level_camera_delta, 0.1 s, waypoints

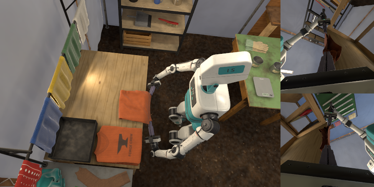R 186 1562 793, -30 -33 -90, 80 -59 -5, 2. L 171 1562 512, -19 -33 93, -80 59 5, 2. Base. Camera 2304, 5 89 45, 100 -6 0

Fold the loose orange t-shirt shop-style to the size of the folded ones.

R504492501500500491498 L503492500500500491499 B501500500
